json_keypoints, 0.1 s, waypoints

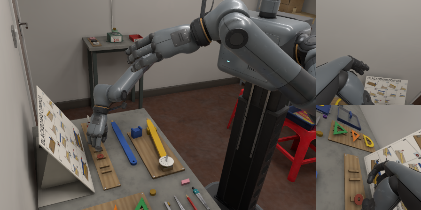R 617 -286 71, -2 1 -100, 81 59 -1, 22, tips 17 19 107, 26 71 109, 6 44 74, -13 40 66. L 612 0 558, -10 -76 -64, -99 12 2, 96, tips 17 13 122, 29 -106 124, 6 -107 125, -18 -107 121. Camera 1057 527 791, -59 -64 -49, -76 65 6
{"right": {"points": [619.1, -286.6, 190.7, 600.3, -298.1, 70.9, 633.8, -273.5, 70.5], "thumb": [17.4, 19.5, 107.1], "index": [26.2, 70.9, 108.8], "middle": [5.6, 44.0, 74.2], "ring": [-13.1, 40.1, 66.4]}, "left": {"points": [624.9, 91.9, 634.1, 554.9, 7.2, 558.7, 670.0, -6.9, 556.8], "thumb": [16.8, 12.6, 122.0], "index": [29.1, -105.9, 123.5], "middle": [5.6, -106.9, 124.6], "ring": [-18.0, -107.0, 121.0]}}

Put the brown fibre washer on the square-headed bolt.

{"right": {"points": [623.1, -292.9, 158.0, 606.2, -305.2, 38.2, 637.8, -279.8, 37.9], "thumb": [17.3, 21.0, 107.5], "index": [26.2, 72.2, 108.5], "middle": [5.6, 44.0, 74.4], "ring": [-13.1, 40.1, 67.1]}, "left": {"points": [624.5, 92.2, 634.7, 554.4, 7.6, 559.4, 669.5, -6.6, 557.5]}}
